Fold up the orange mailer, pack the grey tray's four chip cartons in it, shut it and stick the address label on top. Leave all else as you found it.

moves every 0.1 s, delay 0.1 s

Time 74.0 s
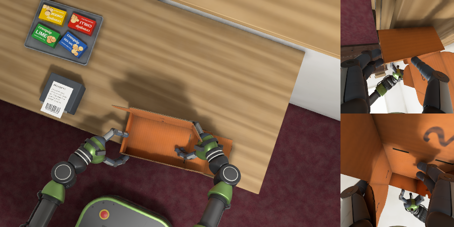C581 R515875293434566536485535408086t500446645i512550645m488550647e516799192 L464866283575565515509468594058t500536646i512458646m488465647e391802186

Rt500499500i500503502m500503500 L499463495505508507500t500495499i500508500m500506499
L501477502510515513500t500484495i500519498m500517497
L503491509515520517500t500498500i500503500m500503500
Rt500502500i500500502m500497500 L504498514517523519500t500501501i500505501m500504501
Rt500499500i500504502m500501500 L504501515518524520500i500503501
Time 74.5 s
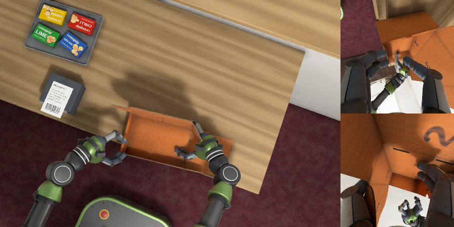C581 R515875293434566536485535408088t500446646i512550645m488552647e516799192 L464855283566574512530459586035t500523644i512467646m488474646e390801183

L504501515518524520500i500504500
Rt500499500 L504502514518524520500i500505500m500501500
L504502513518524520500t500497499i500503499m500503499
Ri500505502 L504501513518524520500t500501500i500504500m500500499
Rt500499500i500506502 L504501513518524520500t500501500
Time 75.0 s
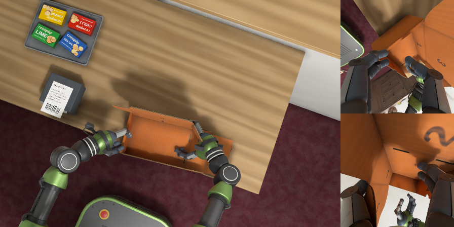C581 R515875293434566536485535408089t500445646i512550645m488553647e516799192 L465856288546588514569455557033t500525645i512473646m488476646e393804192

L504501513518524520500m500499501
Ri500507502 L504502513518524520500
Ri500508502 L504502513518524520500
L504502513518523520500
Ri500509502 L504502512518523520500
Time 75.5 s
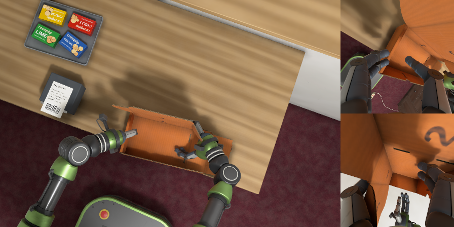C581 R516874293434566536485535408090t500445646i512551646m488553647e516799192 L466857294526593526594469516034t500526645i512475646m488475647e396805200

Ri500510502 L503503512518523520500
L503506513517522518500t500499500i500501500m500503499
Ri500511502 L503511514516519516500t500492498i500506499m500508498
R496507498i500511501 L504519514513514511500t500496500i500504500m500504499
R495502498 L503529513509508506500t500499500i500501500m500501500
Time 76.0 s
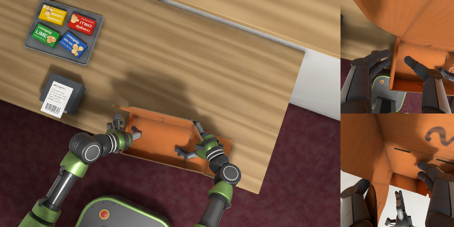C581 R516874293434566536485535407090t500445646i512551647m488553647e516799192 L467859299512589544598496481026t500522644i512478646m488479646e398805205

R502497500t500508500i500495500m500493500 L503534513506503501500t500494499i500506499m500506499
R514492504502500499500t500512500i500492499m500489500 L502535511505500499500t500499501i500502501m500502501
R529488507499500498500t500512500i500492499m500489500 L501528507t500497501i500504501m500503501
R541484509497500498500t500511500i500490499m500489500 L500517502t500498501i500504501m500503501
R548488505495502497500t500512500i500489500m500489500 L500507500501500500500t500496500i500505500m500505500
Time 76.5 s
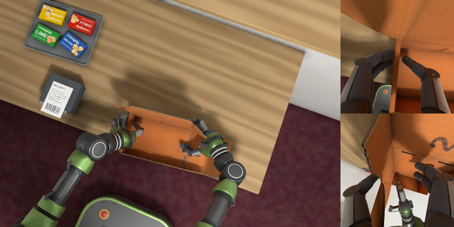C581 R521872295435567535485534407070t500457646i512545647m488543647e517799193 L468872305512585551597500477020t500519645i512482647m488483647e400805208

R552494498494504496500t500512500i500488500m500488500 Lt500495500i500506500m500505500
R555500492494506495500t500511500i500488500m500488500 L500502499t500496500i500506500m500505500
R557502489494507494500t500505500i500494500m500494500 Lt500496500m500501500
R548502489495506495500t500504500i500494500m500495500 L500502499t500491496i500508497m500508497
R529501493496504496500t500503499i500498499m500497499 L499502500t500484492i500513494m500513494
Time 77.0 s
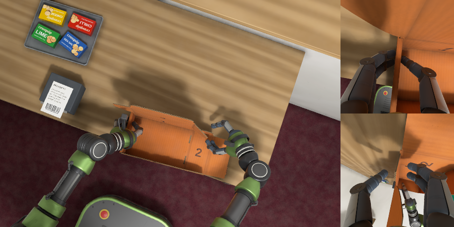C581 R544870294441574534481528406041t500471646i512530647m488528647e526794197 L468873305512585551597500477008t500513645i512489647m488488647e400805209

R510502493498502499500t500509498i500494499m500493498 L499502500
R498503490500501502500t500501500i500498500m500499500 Lt500485493i500513494m500514494
R493505484501501503500 L498501498500502500500t500483492i500515493m500515494
R491505482501501504500 L495501497500505500500t500482491m500516493
R491505481501502505500t500498500 L493501495500507500500
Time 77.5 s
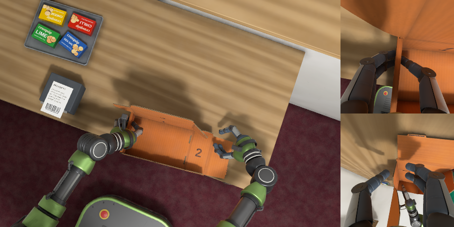C581 R548872290442574534478526406034t500474645i512526647m488525647e528794196 L468874305512585551597500476004t500511644i512490646m488490646e401805209

R491505481501502505500m500501500 L492501494500509500500
R492504483501501504500 L493500494500508500500t500491496i500508497m500508497
L495499495t500499500i500501500m500499500
L496494495t500501500i500499500m500498500
R499500499 L497486495499501500500t500502500i500497500m500497500
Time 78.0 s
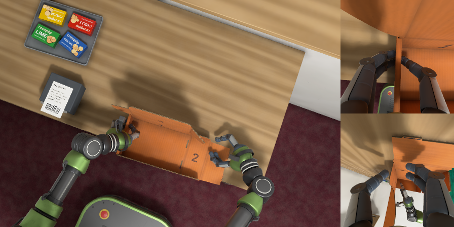C581 R545874283439570536475526407036t500473645i512526647m488526647e525798190 L466874303517585550594500466006t500513645i512489647m488490646e400805208

L497473493497500501500t500503500i500497500m500496500
L496459488495500501500t500508500i500491500m500491500
L502456482492493502500t500517501i500483500m500483501
L514466476490481504500t500524501i500477500m500477501
L526482474487468505500t500527500i500474500m500473500
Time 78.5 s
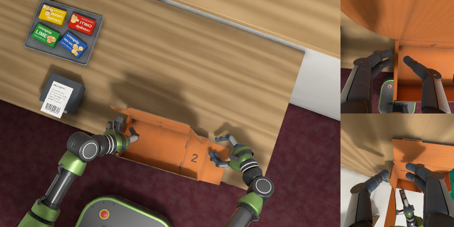C581 R545874283438570536475526407036t500473645i512526647m488526647e525798190 L465861298514588544595500470033t500526645i512476647m488476647e398805204

L535494475487460506500t500519500i500480500m500480500
L535507481489464504500
L530521490493476502500m500495500
L523534499
L517543506
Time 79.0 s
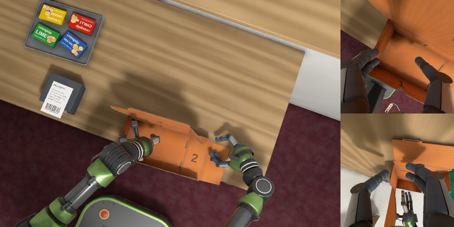C581 R545874283438570536475526407036t500473645i512526647m488526647e525797190 L478862290490595531599506514079t500548646i512453647m488453647e403805210

L514544509
L510541509
L507534506
L503527502
L501518500
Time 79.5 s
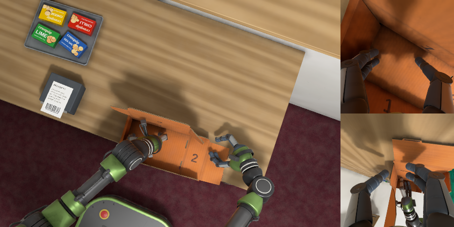C581 R545874283438570536475526407036t500473645i512526647m488526647e525798190 L484879294490595530599506515079t500548646i512453647m488453647e410804216

L497514498t500503500
hold
Lt500505501
Lt500506501
Lt500507501
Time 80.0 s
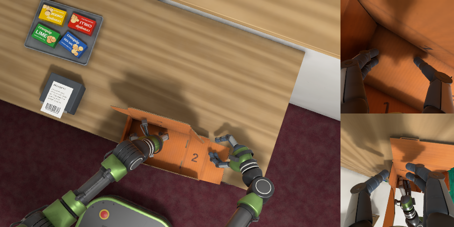C581 R545874283439570536475526407036t500473645i512526647m488526647e525797190 L485880294492595531599504515076t500545645i512453647m488451646e411803217

Lt500508501
Lt500509500
R500500501 Lt500510500m500502501
R501500501 Lt500510500
Lt500511500
Lt500511500m500501502
Lt500512500
Lm500501502
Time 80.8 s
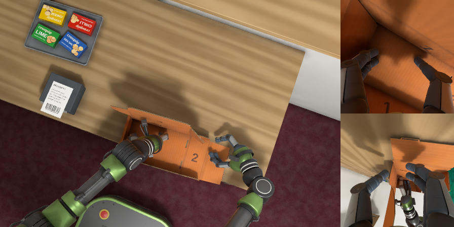C581 R545874283439570536475526407036t500473645i512526647m488526647e525797190 L484880294492595531599504515077t500546645i512453647m488452646e411803217

Lt500513500
R499501503
R494502513497498501500
R488502521495496502500 Lt500512499
R478502514496495503500 Lt500511499
R469502498
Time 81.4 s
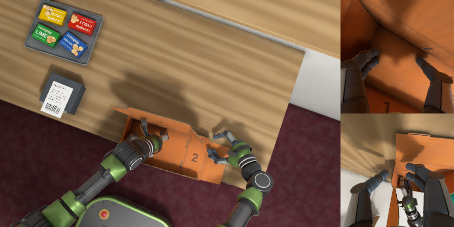C581 R543874287437570532477523405036t500473645i512526647m488526647e527795194 L484880294491595531599504515082t500551646i512453647m488452646e411803217

R463501478 Lt500500501i500502500m500503501
R462499468 Lt500493500i500506500m500507500
R458499469 Lt500488500i500509500m500510500
R453499479 Li500506500
R451500497 Lt500491500i500501500m500509501
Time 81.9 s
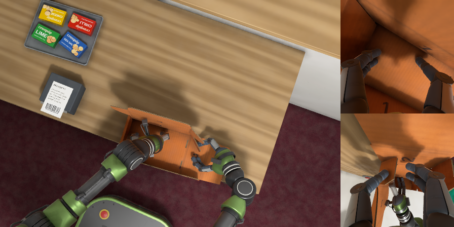C581 R528874278435570530478521405037t500472645i512526647m488526647e516801183 L485880294492595531599504515078t500549645i512459647m488450646e411803218

R452500513 Lt500494501i500497500m500508501
R460500529t500502500 Lt500496501i500496500m500507501
R469500536 Lt500497501i500496500m500506501
R481500529 Li500497500m500505501
R492499515t500499501 Lt500498500m500504501
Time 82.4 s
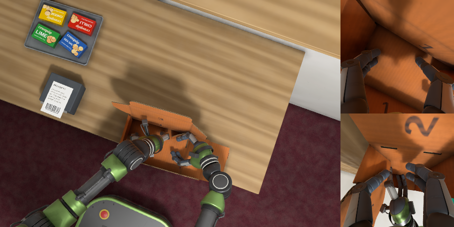C581 R510874286435570530479521405034t500475645i512526647m488526647e509803181 L485880294492595532599503515080t500549645i512456647m488450646e411803218

R506492495t500498501 Li500498499
R518485482t500497501
R531481476 Lt500499501i500498500
R539481477t500498500
R546482481 Lm500502501
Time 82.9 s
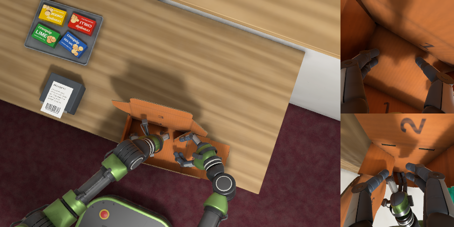C581 R515869282435570531478522405036t500473646i512526647m488526647e509803179 L485880294492595531599504516080t500549645i512453646m488451645e411803218

R547484485t500500499
R535489491
hold
R505498499
hold
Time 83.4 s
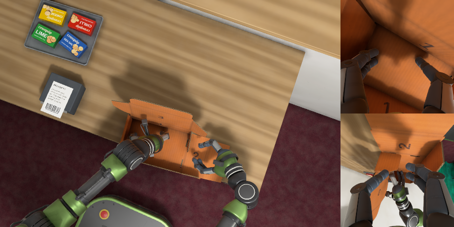C581 R530864277435569530478521405036t500473645i512526647m488526647e513803178 L485880294492595532599503516081t500549645i512453647m488450645e411803218

hold
hold
R505501474496500501500t500504500i500495500m500495500
R510501448492500502500
R513503427488500503500t500504500
R511506425488499504500t500507498i500495498m500494498
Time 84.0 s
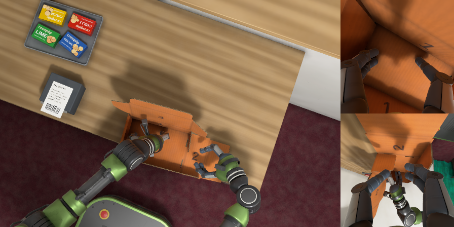C581 R532864270434570528478518404030t500476645i512523647m488523647e511803175 L485880294492595531599503516080t500549645i512453647m488450645e411803217

R500517438t500501500i500499500m500499500
R488528456
R477530485499500500500t500498501
R474523511501500499500m500501500
R480512533
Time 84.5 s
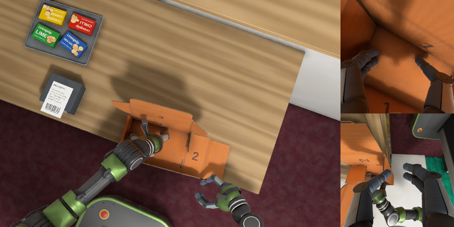C581 R531872247432570521478507403026t500478645i512521647m488520647e504805165 L485880294492595532599503516081t500549645i512453647m488450645e411803218

R487504543
R485500542500500500500
R477499533t500503500i500497500m500497500
R469500517498500501500t500506499i500495499m500495499
R464501503t500513495i500489496m500489496
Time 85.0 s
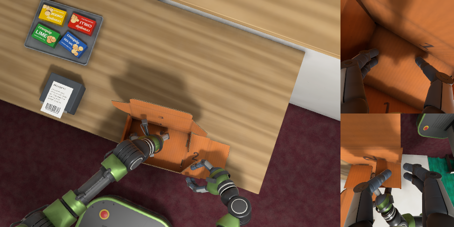C581 R523875261432570521479508403024t500479645i512521647m488520647e507804171 L485880294492595532599503516081t500549645i512453647m488450645e411803217

R461502500498500501500t500521491i500483494m500483494
R459501505t500515493i500487495m500487495
R458500512499500501500t500503499i500497499m500493499
R461500516499501500500t500493504i500504502m500496500
R472500514t500490505i500506503m500498501
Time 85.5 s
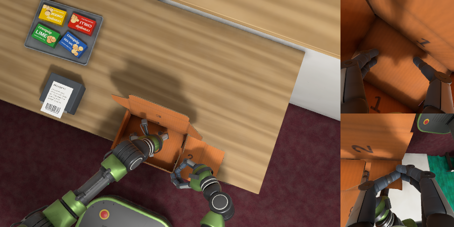C581 R508875263431570518479505402000t500498638i512506642m488514644e503805166 L485880294492594532599503516076t500543645i512453647m488448645e411803217

R485500509t500489505i500506502
R505500501t500490504i500506502m500497500
R523500494t500490504i500507502m500499500
R537499487501500500500t500483503i500515502m500507500
R543497484t500485502m500508500
